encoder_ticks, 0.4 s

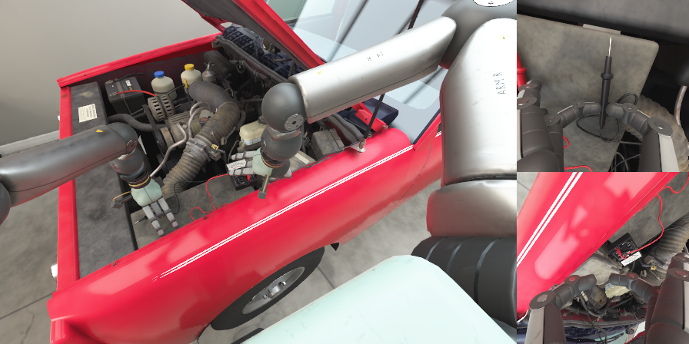R joints 119 44 -121 133 -73 -17 121, 498 -233 1170, 43 -10 -90, 55 82 17, 16, tips 0 -18 129, 23 99 132, 0 16 131, -23 103 129. L joints 89 7 -118 54 -69 20 -29, 624 104 1006, -10 -2 -99, 97 21 -10, 5, tips 0 13 128, 23 -90 138, 0 -9 130, -23 -90 138. Torso joints 921. Base. Head -25 48. Camera 128 -35 1646, 60 -28 -74, -42 -91 0
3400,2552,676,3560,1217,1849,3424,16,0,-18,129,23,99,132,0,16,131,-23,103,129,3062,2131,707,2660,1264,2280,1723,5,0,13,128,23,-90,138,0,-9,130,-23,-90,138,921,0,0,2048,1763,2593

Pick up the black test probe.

3400,2552,676,3560,1217,1849,3424,16,0,-18,129,23,102,129,0,15,130,-23,103,129,3074,2137,714,2674,1254,2281,1726,0,0,11,127,23,-82,143,0,-4,127,-23,-82,143,921,0,0,2048,1763,2593
